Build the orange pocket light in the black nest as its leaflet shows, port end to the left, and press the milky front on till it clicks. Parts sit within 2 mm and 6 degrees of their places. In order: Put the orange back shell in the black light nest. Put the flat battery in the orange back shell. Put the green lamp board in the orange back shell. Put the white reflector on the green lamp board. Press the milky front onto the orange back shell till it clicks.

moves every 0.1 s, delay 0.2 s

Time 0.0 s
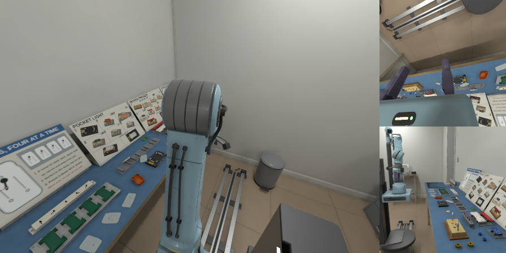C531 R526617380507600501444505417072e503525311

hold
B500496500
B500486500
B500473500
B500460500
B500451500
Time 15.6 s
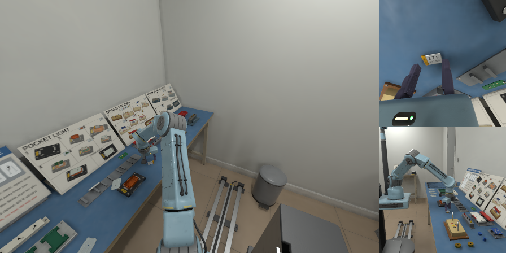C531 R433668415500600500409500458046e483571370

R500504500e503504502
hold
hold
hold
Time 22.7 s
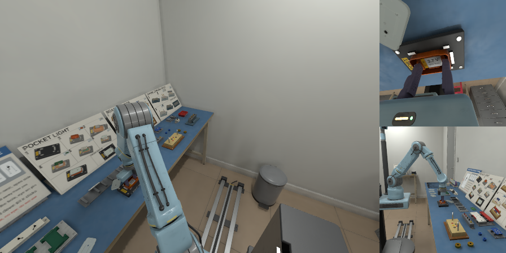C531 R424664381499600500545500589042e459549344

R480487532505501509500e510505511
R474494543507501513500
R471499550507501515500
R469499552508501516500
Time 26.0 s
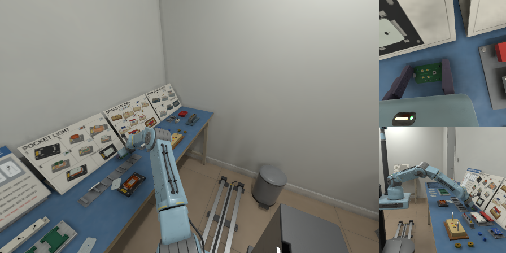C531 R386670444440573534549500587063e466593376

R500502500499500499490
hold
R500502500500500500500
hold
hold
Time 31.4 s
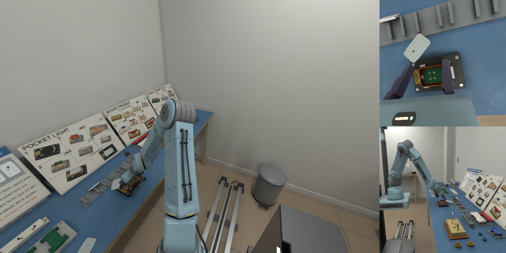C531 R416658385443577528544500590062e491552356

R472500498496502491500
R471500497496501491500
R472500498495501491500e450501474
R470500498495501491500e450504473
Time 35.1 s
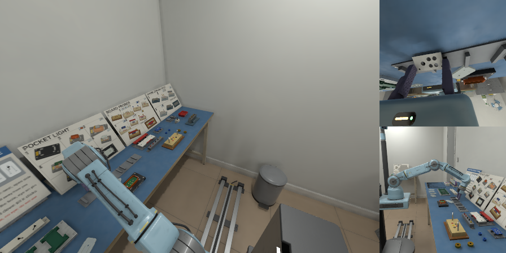C531 R375667379528595484550500587055e415586334

hold
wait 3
R500500500500500500510
R500500500500500500507
hold
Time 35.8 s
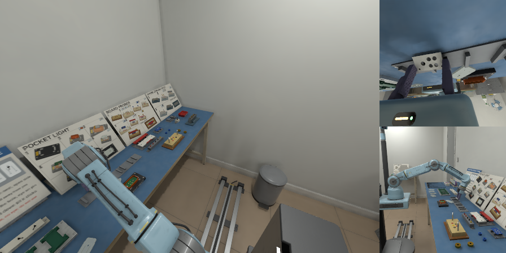C531 R375667378528595484550500587055e415586334

hold
hold
R501500500
R501500501
hold
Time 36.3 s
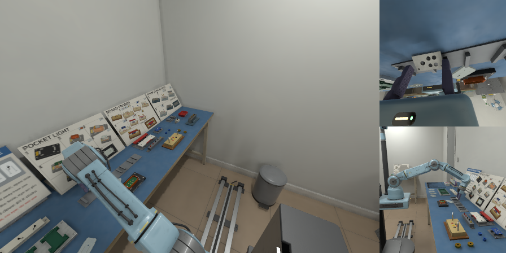C531 R376667378528595484550500587062e415586334

hold
hold
R501500499
R501501499
hold
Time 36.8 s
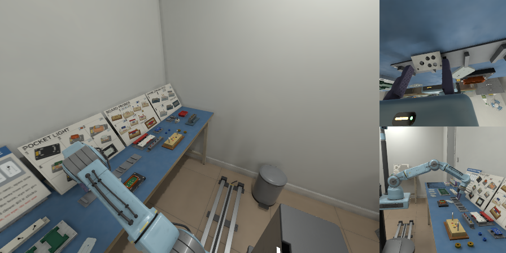C531 R376667379528595484550500587062e415586334

hold
R501500500500500500486
hold
R500500500
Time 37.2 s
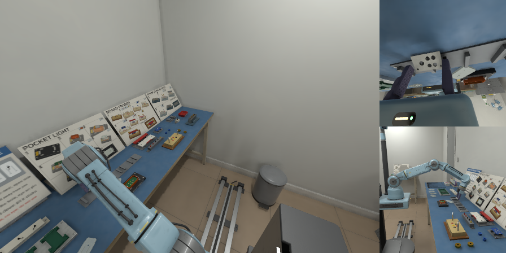C531 R376668378528595484550500587062e415586334

hold
hold
hold
R500500500500500500490
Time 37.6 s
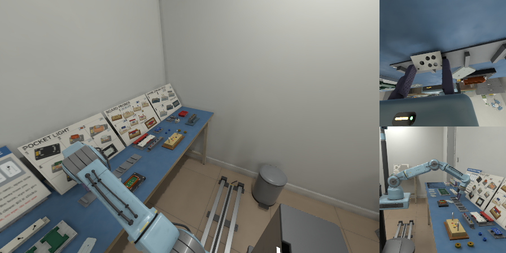C531 R376668378528595484550500587055e415586334

hold
hold
hold
hold
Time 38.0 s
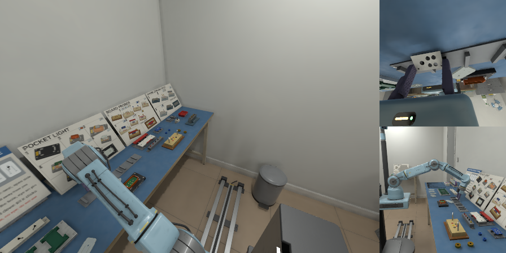C531 R376668378528595484550500587055e415586334

R500494500
R501487500500497500500
R502480501501490502500
R504478502501481504500
R507484502501473505500
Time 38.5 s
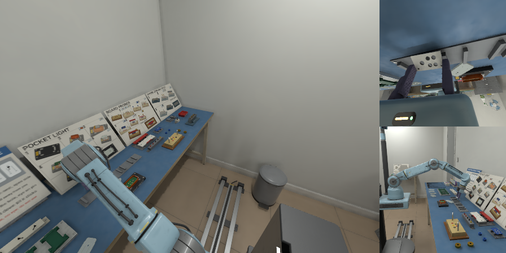C531 R376664378528595485547500589055e415584334

R508493502501468506500
R508498502501466506500e516476499
R508499500500466507500
R508500499498465507500
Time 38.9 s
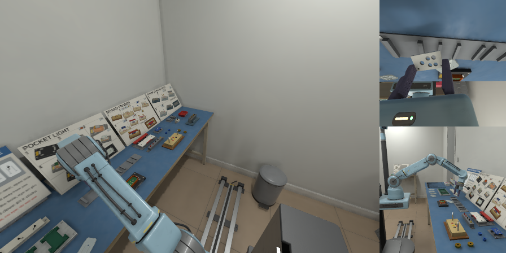C531 R379659379525597496513501599055e420573331

R509499498497465506500
R510499497497465506500
R511499496496466506500
R512499495495466505500
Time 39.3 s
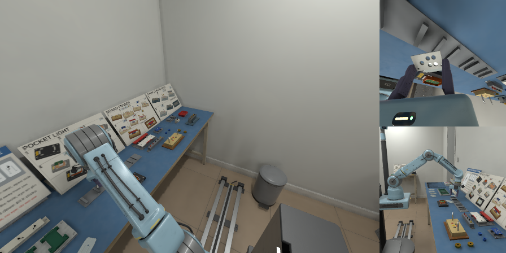C531 R383658379513599505454501589055e428564332

R513500495495465504500
R514500495495465503500
R515499495494465502500e525494518
R516499494493465502500
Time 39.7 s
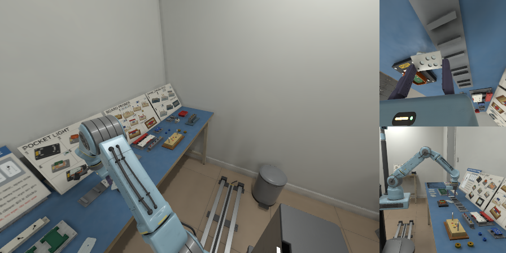C531 R388658377504600503416502554055e437557336

R518500494493465501500
R518500494493465500500
R519500494493465499500
R521499495493466498500
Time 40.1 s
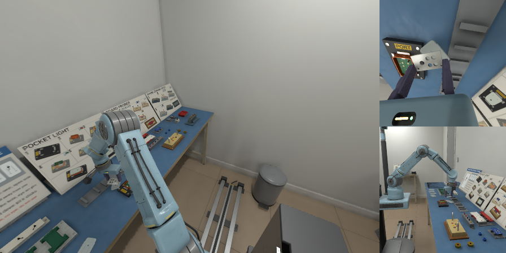C531 R396658374502600494400502504055e448556343

R522500495493465497500
R523500497494465497500
R523500497495466496500
R523501498496467495500e508500505
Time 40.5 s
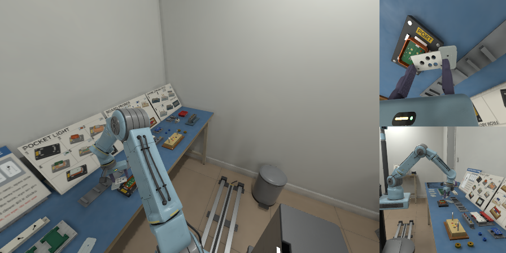C531 R404658372509599487409503458055e454556348

R521503499496470495500
R517506500497476496500
R512506500498482497500
R507504500499490498500
